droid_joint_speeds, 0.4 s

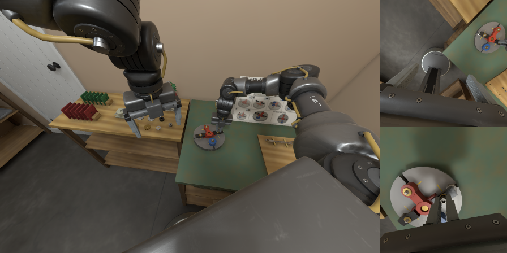R joints 87 49 -109 94 -69 -3 -15, 508 -392 67, 0 0 -100, -52 -86 0, 12. L joints 138 -5 -107 106 -54 40 -153, 384 -45 389, 0 0 -100, 0 -100 0, 110. Torso joints 780. Base. Camera 122 -31 673, 60 -26 -76, -40 -92 0

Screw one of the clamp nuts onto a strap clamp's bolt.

[-0.13, 0.03, 0.23, 0.00, -0.12, -0.08, 2.05, 1.00, 0.00, 0.00, 0.00, 0.00, 0.00, 0.00, 0.00, 0.00, -0.001, 0.000, 0.000, 0.000]
